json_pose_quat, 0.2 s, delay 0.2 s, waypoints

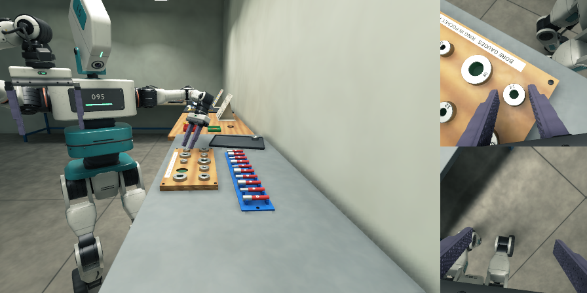R 420 -160 226, 0 0 -100, 0 -100 0, 128. L 256 357 52, 8 -49 -87, -99 -17 0, 46. Base. Camera 1215 -134 367, -78 56 -29, 58 81 2
{"right": {"position": [0.420, -0.160, 0.226], "rotation": [0.000, 1.000, 0.000, 0.000], "gripper": 0.128}, "left": {"position": [0.256, 0.357, 0.052], "rotation": [0.166, 0.739, -0.622, 0.197], "gripper": 0.046}, "base": [0.000, 0.000, 0.000]}

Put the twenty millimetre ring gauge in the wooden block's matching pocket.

{"left": {"position": [0.251, 0.442, 0.064], "rotation": [0.130, 0.743, -0.639, 0.150], "gripper": 0.058}}
